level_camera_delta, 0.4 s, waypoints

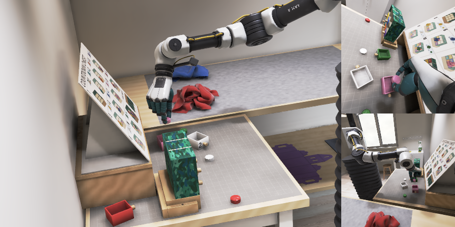R -88 662 1501, 0 100 0, -34 0 -94, 13, tips 14 26 124, 15 65 126, 6 44 69, -10 41 61, -21 40 55. Base. Camera 772, -5 40 92, 99 11 0

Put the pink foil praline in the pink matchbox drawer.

R500500500500500500487t500505499i500495499m500500500r500500500l500500500 B496485505
